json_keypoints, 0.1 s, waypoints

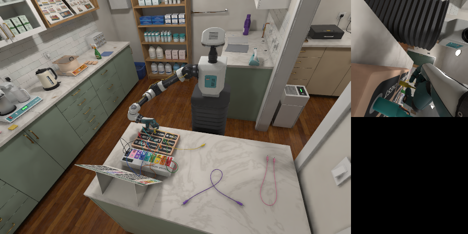R 411 -379 938, 62 63 -46, -71 70 0, 6, tips 18 32 107, 18 63 108, 7 43 70, -10 40 65, -21 39 57. Base. Camera 1198 103 1898, -69 -26 -68, -27 96 -9
{"arm": {"points": [336.5, -455.1, 994.0, 420.4, -388.5, 938.4, 401.9, -370.3, 938.3], "thumb": [17.7, 31.7, 107.3], "index": [17.8, 62.5, 107.8], "middle": [6.8, 43.0, 69.8], "ring": [-9.8, 40.1, 64.6], "little": [-21.5, 39.3, 56.8]}, "base": [0.0, 0.0, 0.000]}

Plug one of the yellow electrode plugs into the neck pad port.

{"arm": {"points": [336.8, -454.3, 995.2, 421.0, -389.0, 938.3, 401.4, -369.5, 938.4], "thumb": [17.4, 31.5, 106.2], "index": [17.8, 63.0, 107.9], "middle": [5.8, 44.1, 74.4], "ring": [-9.8, 40.4, 66.0], "little": [-21.3, 39.4, 58.9]}}
